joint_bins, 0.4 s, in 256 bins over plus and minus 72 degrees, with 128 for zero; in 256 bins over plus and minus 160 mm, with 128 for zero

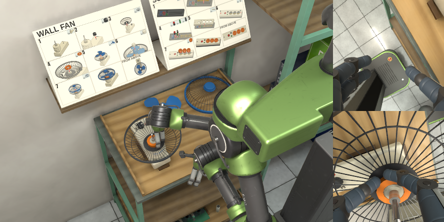R joints -57 38 60 -38 -84 -110, 480 267 1018, 1 0 -100, -97 25 -1, 23, tips 0 -20 143, 12 1 143, -12 39 147. L joints -2 -42 143 13 -68 138, 263 220 998, 4 21 -98, 79 -61 -10, 51, tips 0 35 145, 12 -34 147, -12 -34 147. Torso joints 758. Base. Camera -407 675 2354, 57 -29 -77, -47 -88 -1

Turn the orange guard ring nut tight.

128 128 129 128 128 128 0 128 148 120 128 116 121 128 112 125 128 128 128 128 128 128 105 128 128 128 128 128 128 128 128 128 128 128 128 128
